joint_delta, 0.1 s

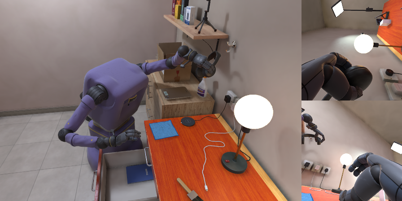R joints -1 52 18 123 -9 14 91, 559 -338 468, 70 65 -30, 48 -11 87, 48, tips 17 8 106, 26 72 107, 7 72 107. L joints 131 10 -64 60 42 -64 -3, 796 81 787, 75 29 -59, -60 66 -44, 27, tips 17 -15 106, 26 -58 107, 7 -58 107. Torso joints 88. Camera 1053 -959 1224, -45 71 -54, 84 54 1

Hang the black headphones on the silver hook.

R410488564456499583491500t500500500i500500500m500500500 L515508479484506493417485t503469491i500520491m500511496
